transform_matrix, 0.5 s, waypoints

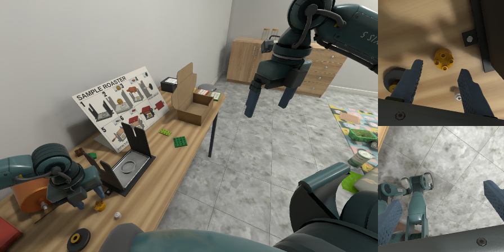R 339 -352 332, 0 0 -100, 0 -100 0, 110. L 410 186 67, 0 1 -100, 21 -98 -1, 49. Base. Camera 108 -32 549, 71 -28 -65, -37 -93 0
right matrix: 1.000 0.000 0.003 0.339 0.000 -1.000 0.003 -0.352 0.003 -0.003 -1.000 0.332; gripper: 0.110
left matrix: 0.978 0.208 -0.003 0.410 0.208 -0.978 0.007 0.186 -0.002 -0.008 -1.000 0.067; gripper: 0.049
base: 0.000 0.000 0.000

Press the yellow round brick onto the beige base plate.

right matrix: 1.000 0.000 0.003 0.338 0.000 -1.000 0.003 -0.352 0.003 -0.003 -1.000 0.332
left matrix: 0.977 0.215 -0.002 0.411 0.215 -0.977 0.002 0.184 -0.001 -0.003 -1.000 0.063
